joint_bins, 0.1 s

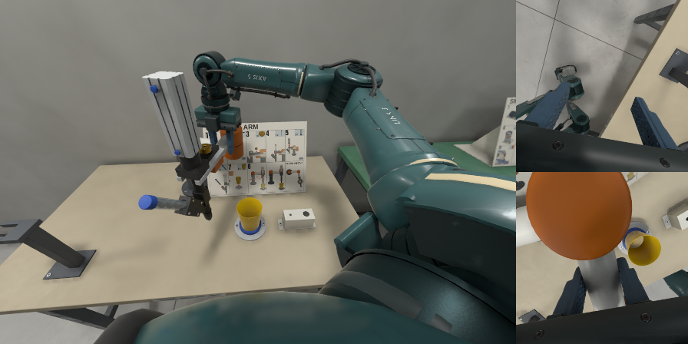R joints 103 38 -95 84 -79 95 94, 521 -205 282, -1 1 -100, -75 -66 0, 38. L joints 139 82 -123 118 103 -101 106, 349 381 295, 0 -1 -100, 94 -33 1, 78. Torso joints 349. Base. Head -34 41. Camera 99 -47 566, 63 -42 -65, -56 -83 0

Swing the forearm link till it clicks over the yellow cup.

128 131 128 126 126 128 111 0 128 128 128 128 128 128 128 180 128 128 128 128 128 128
